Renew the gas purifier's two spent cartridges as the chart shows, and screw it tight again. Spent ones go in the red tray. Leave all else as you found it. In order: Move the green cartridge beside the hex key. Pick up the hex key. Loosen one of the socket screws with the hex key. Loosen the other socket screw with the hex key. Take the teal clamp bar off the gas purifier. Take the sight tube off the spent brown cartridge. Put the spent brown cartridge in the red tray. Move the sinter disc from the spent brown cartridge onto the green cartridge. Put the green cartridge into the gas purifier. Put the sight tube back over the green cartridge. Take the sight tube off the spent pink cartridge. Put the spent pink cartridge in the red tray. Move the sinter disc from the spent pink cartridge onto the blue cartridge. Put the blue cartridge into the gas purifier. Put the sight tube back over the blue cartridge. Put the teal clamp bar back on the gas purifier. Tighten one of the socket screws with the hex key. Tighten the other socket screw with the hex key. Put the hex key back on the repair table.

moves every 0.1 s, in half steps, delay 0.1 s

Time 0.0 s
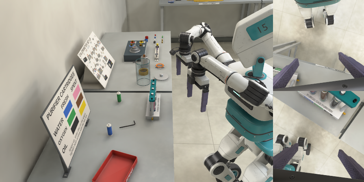C534 R557714596500600500467500594128e594662659 L563707525500600500533500406128e604651463

hold
R500496500 L500496500
R500486500e500486500 L500486500e500486500
R500474500e500472500 L500474500e500472500
R500462500e500462500 L500462500e500462500
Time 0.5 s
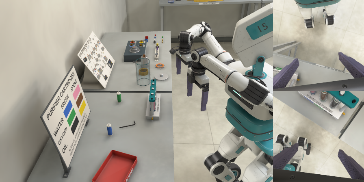C534 R557712596500600500467500594128e594661659 L563705525500600500533500406128e604650463

R500452500e501456498 L500452500e501458503
R500450500e501454498 L500450500e501456503
R500456500e500458500 L500456500e500458500
R500458500e500458500 L500458500e500458500
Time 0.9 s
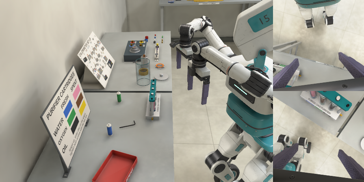C534 R557701596500600500467500594128e594652659 L563695525500600500533500406128e604641463

R500458500e500458500 L500458500e500458500
R500460500e500458500 L500458500e500458500
R500460500e500460500 L500460500e500460500
R500462500e500462500 L500462500e500462500
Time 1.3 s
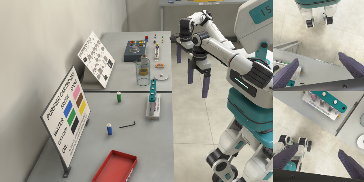C534 R557691596500600500467500594128e594640659 L563684525500600500533500406128e604630463

R500462500e500462500 L500464500e500462500
R500462500e500462500 L500462500e500462500
R500462500e500462500 L500462500e500462500
R500462500e500462500 L500462500e500462500
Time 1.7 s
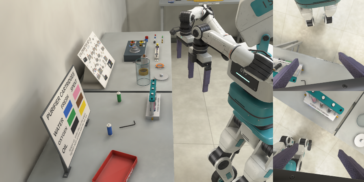C534 R557684596500600500467500594128e594634659 L563677525500600500533500406128e605623464

R500466500e499464502 L500466500e498462499
R500476500e498468504 L500476500e497466496
R500490500 L500490500
hold
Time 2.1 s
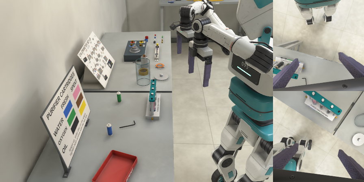C534 R557677596500600500467500594128e594625660 L563671525500600500533500406128e604614463

hold
hold
hold
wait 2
R499498502500504500500
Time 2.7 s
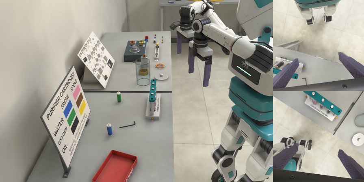C534 R557677596500600500467500594128e594625659 L563671525500600500533500406128e604615463

R496498503497510501500
R495498504497514501500
R493498505497518501500
R493498505496524500500
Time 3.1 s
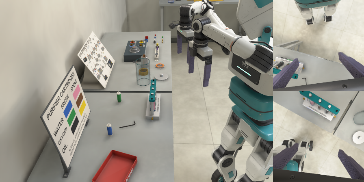C534 R556677597499600499475501597128e594626660 L563671525500600500533500406128e604615463

R492498507495530502500
R488496510495534502500e511504508
R487496511493538501500e514502507
R486496513491542500500e513510509
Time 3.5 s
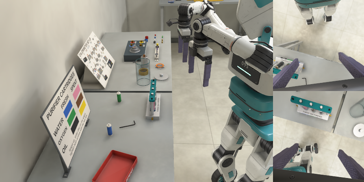C534 R554676598498600494498505600128e596628662 L563670525500600500533500406128e604615463

R484496514492546498500e510514510
R484496514490550497500e510514510
R483498516488556496500e514516512
R483498516488558496500e514516512
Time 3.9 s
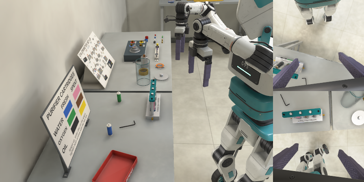C534 R550676601496599488535513593128e598631664 L563670525500600500533500406128e604615463

R480498517487560495500e511520513
R478500516485564494500
R478502516484566492500
R477502517483568489500
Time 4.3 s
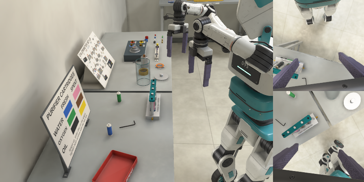C534 R546676605493598479574519564128e601636667 L563670525500600500533500406128e604614463

R477502517482570486500
R476504515482572483500
R475506514481572481500e505522507
R475508514481574481500e501530507
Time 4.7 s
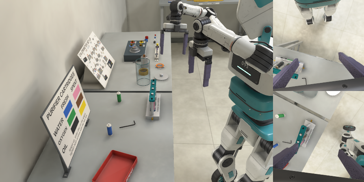C534 R541676608490595470598514514128e602641669 L563671525500600500533500406128e604614463

R474508511480574478500e499530506
R473508508479572475500e495526504
R474510507480572474500e494526503
R472512506479572471500e492528502
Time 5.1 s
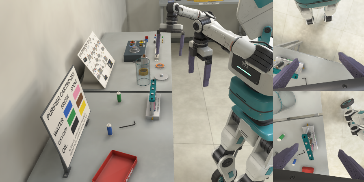C534 R535678611488591461591494458128e602648671 L563670525500600500533500406128e604615463

R470512502479572471500e490528502
R469512499480570469500e484530501
R471512498479570466500e482528500
R471512496480568465500e484520496
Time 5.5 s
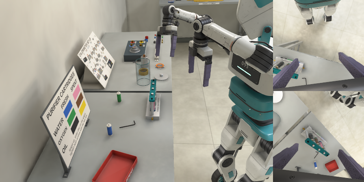C534 R527681611486587453545463419128e598655671 L563670525500600500533500406128e604614463

R470512493482566466500e480514496
R471512491483564464500e478514495
R471510491485564465500e479514493
R469510490485562465500e479512493
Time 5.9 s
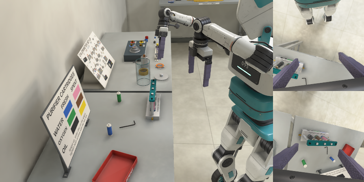C534 R522683609485585449497448415128e595658670 L563670525500600500533500406128e604615463

R470508489485560465500e478510491
R472506489486558466500e476508490
R472506489488556467500e480500491 Le500498500
R472504489490556468500e479498489
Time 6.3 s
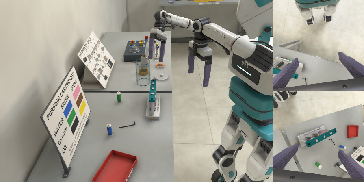C534 R515686607485583447443449436128e589660667 L563671525500600500533500406128e604614463

R472500489490558468500e479496489 Le502500501
R473504490492552468500e481496488
R474500493493550471500e482492491 Le502498501
R477500492493548474500e485492490
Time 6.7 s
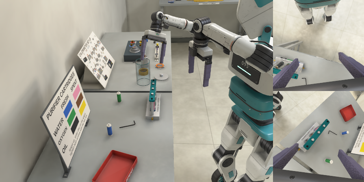C534 R508686605483584448412464469128e584659665 L563670525500600500533500406128e604614463

R478498495494546477500e490492490
R480498496494542477500e487490491
R480496496495540479500e487490491
R481496497496538482500e489490492
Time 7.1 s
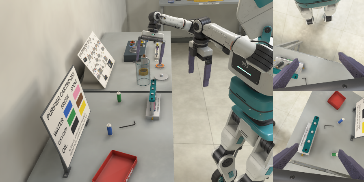C534 R504685604482585450403478498128e582658663 L563670525500600500533500406128e605614463

R482496500495536484500e492490494
R484496501496532486500e494488494
R487494500498530487500
R488494501498526487500
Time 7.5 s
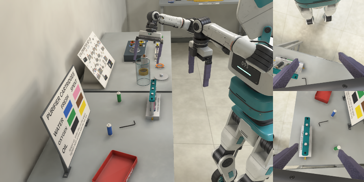C534 R501684603479586453404490525128e579655661 L563671525500600500533500406128e605614463

R487496502497522489500
R489496503498520492500
R493496501498516495500e503488499
R496496500499512497500
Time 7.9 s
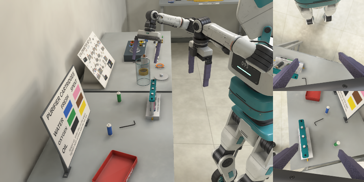C534 R498683604478586455409498541128e578654660 L563670525500600500533500406128e605614463

R496498500499510497500
R497500501
hold
R499500502500500500500
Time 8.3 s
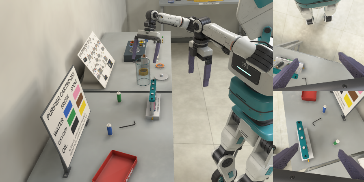C534 R497683604477587456411500546128e578653660 L563670525500600500533500406128e605614463

R500500500
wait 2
B504500495
B511500483
B521499469
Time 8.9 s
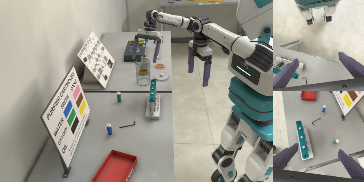C534 R497683605476587456412500547128e578653660 L562670526500600500532500405128e604614463

R498502504 B529499456
L496502503 B537498445
B542498436
R499502502 L499500502 B546497431
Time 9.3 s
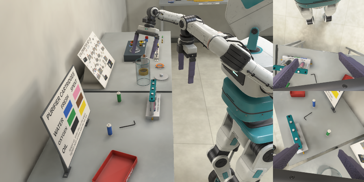C534 R495683624470587460420500560128e582653666 L547670536500600500518500402128e582614467

B547497428
B548497428
B546497431
B542497437
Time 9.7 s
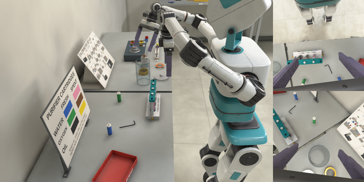C534 R496683656461587468437500577128e592653675 L525670557500600500494500400128e539614484

B536498445
B529499455
R501498498 B521499468
B512499482
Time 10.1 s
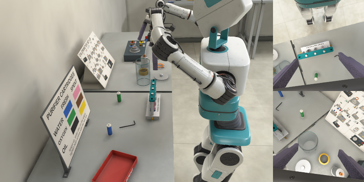C534 R500683672457586474447500585128e597653679 L516671571500600500480500402128e522614495

R499498497
L502498496
hold
L498500499
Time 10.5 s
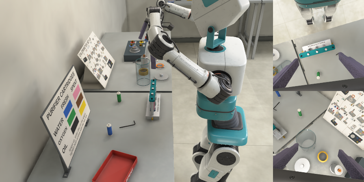C534 R501683674457587474449500586128e598653680 L515670572500600500479500402128e518614498

hold
hold
hold
R494500486512478507496
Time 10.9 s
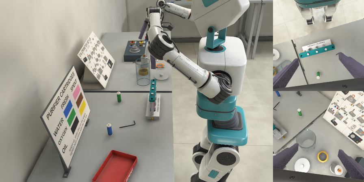C534 R500683675457587474449500586128e598653680 L515670573500600500479500402128e517614498

R489500474523456512491
R486504466529446513500
R485510465531444514487
R483514464531442514500
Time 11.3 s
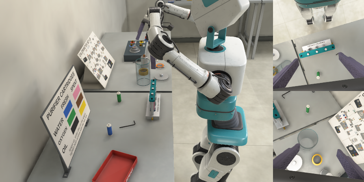C534 R498684668458587476422478559115e596652680 L514670573500600500479500402128e517614498

R485514465531442514495
R485514465531442514500
R485514465531442514496
R485514465529442513500
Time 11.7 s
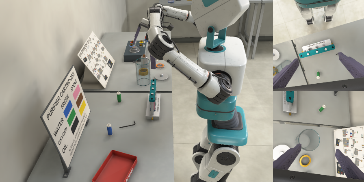C534 R494687661458588478410462518106e594653679 L515670573500600500479500402128e517614498

R486514466530442511495
R486514466530442511500e486492497
R485516465529442513496
R486516467529442513500
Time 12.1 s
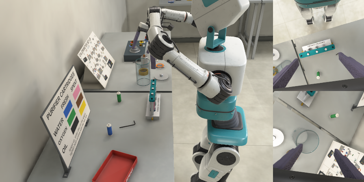C534 R491690653459589480416455469097e590652679 L515670573500600500479500402128e517614498

R486518467530442511495
R485516465528442511500
R485516465528440511496
R486516467528440511500
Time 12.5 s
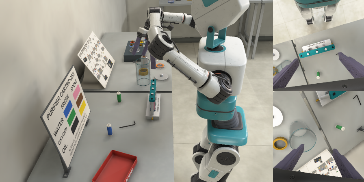C534 R488694646460590482445461427088e586652678 L515670573500600500479500402128e517614499

R486518467529442509495
R486518466529442509500e479494493
R486518466528440511496e477496492
R486516467528440511500e477498492
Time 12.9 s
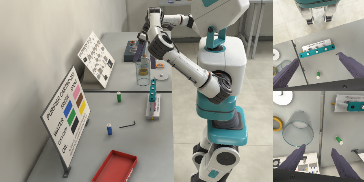C534 R485698637461591485492480402079e579651676 L514670573500600500479500402128e517614498

R486518467529440509495e475498491
R486518467529440509500e473500490
R486520466528440508496e473502490
R486520466528440508500e473496488
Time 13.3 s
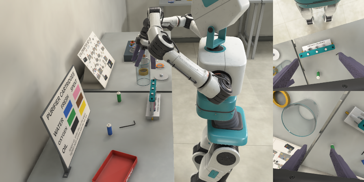C534 R482702631461591487533500406070e575651674 L514670573500600500479500402128e517614498

R486520467528440508495e473500488
R486518467528440506500e471502487
R487520468528440506500e472498485
R487520468528440506500
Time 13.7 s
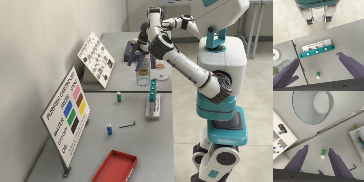C534 R479706623462592489571521432065e568651672 L514670573500600500479500402128e517614498

R485520469527440505500
R485520469527440505500
R487522468527438505500
R487522468527438505500
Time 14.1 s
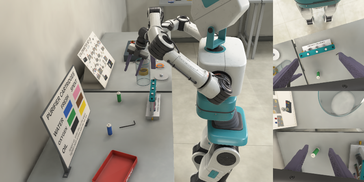C534 R475711616463593491592535484065e560651667 L514670573500600500479500402128e517615499

R487522468527440505500
R486524470527440505500
R486524470528438503500
R486524470528438503500e470494475
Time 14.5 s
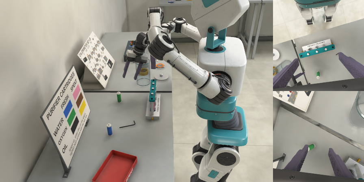C534 R472716609464593493587536534065e554653662 L515670573500600500479500402128e517615499

R489524469526438502500
R488524471526440502500
R489528474526440502500
R489528474526438502500
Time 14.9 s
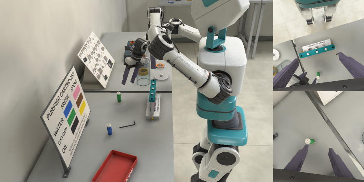C534 R470721603465593495564528572065e549652658 L515670573500600500479500402128e517614498

R489530474526438502500
R490532476526438502500
R491532482525440500500
R494532486522444501500
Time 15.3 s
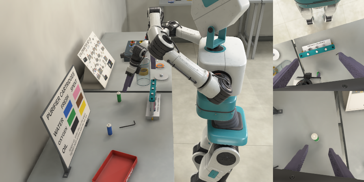C534 R468729597466594497517509598065e543654652 L514670573500600500479500402128e517614498

R498528492520454501500
R499516497512474499500
hold
R500500500500498500500
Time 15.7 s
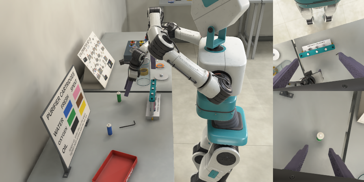C534 R467733596466594499495500600065e542656650 L514670573500600500479500402128e517614498

hold
hold
R491506500500502500494
R480512499500502500485
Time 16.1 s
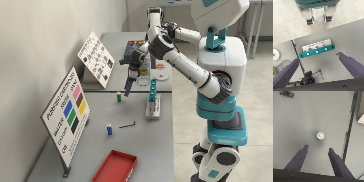C534 R467733596466594499495500600065e541656650 L515670573500600500479500402128e517614498

R470520497500500500500
R464522499500500500476
R460524499
R462522500499500502494
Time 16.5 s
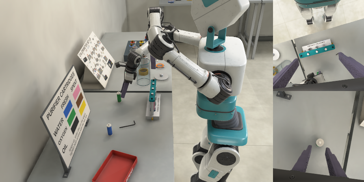C534 R460737596466594499495500600041e539658646 L514670573500600500479500402128e517614498

R471516498
R480510499
R491506500
hold
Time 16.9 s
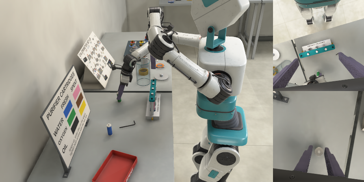C534 R455741596466594498495500600038e536662642 L515670573500600500479500402128e517614498

hold
R500500500500500500479
hold
hold
hold
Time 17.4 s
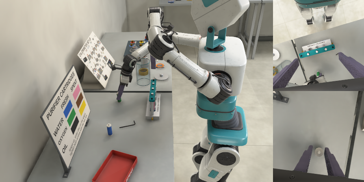C534 R454741596466594498495500600038e536662642 L515670573500600500479500402128e517614498

hold
hold
hold
R499500502500500500492
hold
R500500500
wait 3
R501478498 L503500477
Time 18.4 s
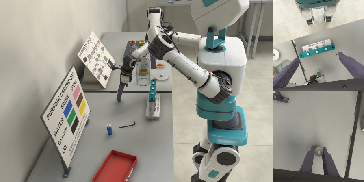C534 R454741596466594498495500600023e536662642 L515670573500600500479500402128e517614498

R504456493 L507500449
R513444471 L509498423
R525448445 L510498408
R535462426e489466474 L512500400e503500404
